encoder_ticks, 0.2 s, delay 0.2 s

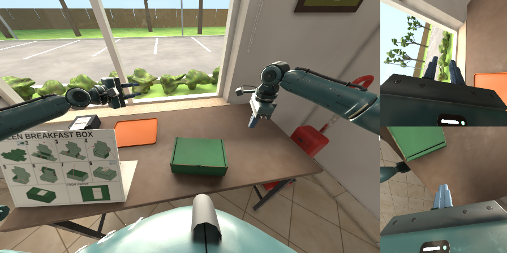R joints 87 40 -82 84 87 -96 -41, 530 -216 223, 0 1 -100, 100 -8 0, 0. L joints 73 71 -78 98 115 -11 -113, 614 285 320, 82 -53 -21, -26 -2 -97, 30. Torso joints 415. Base. Head 5 42. Camera 113 6 570, 74 6 -67, 8 -100 0
3039,2498,1117,3006,3041,960,1583,0,2879,2852,1166,3165,3362,1923,761,30,415,0,0,2048,2103,2526

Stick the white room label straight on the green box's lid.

3039,2498,1117,3007,3040,960,1583,0,2878,2852,1167,3165,3363,1923,759,30,415,3,23,2058,2103,2525
